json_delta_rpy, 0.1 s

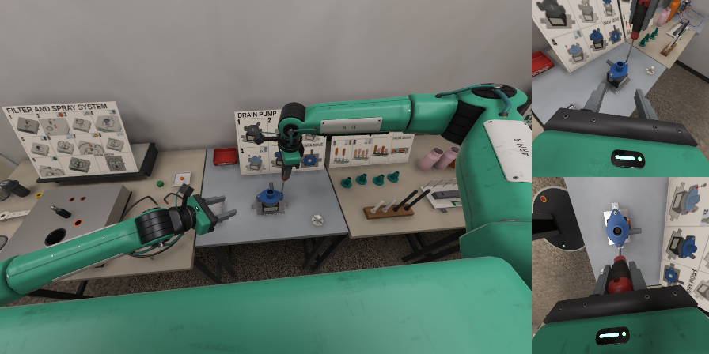R 542 -114 1103, 1 1 -100, 100 5 1, 33. L 438 90 1074, 48 -72 -50, -83 -56 1, 55. Base. Head -5 53. Camera 130 -6 1621, 60 -6 -80, -9 -100 0

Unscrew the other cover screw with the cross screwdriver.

{"right": {"position": {"x": -0.6, "y": 0.0, "z": -0.4}, "rotation": {"roll": 0.1, "pitch": 0.1, "yaw": -11.9}, "grip": 0.00}}
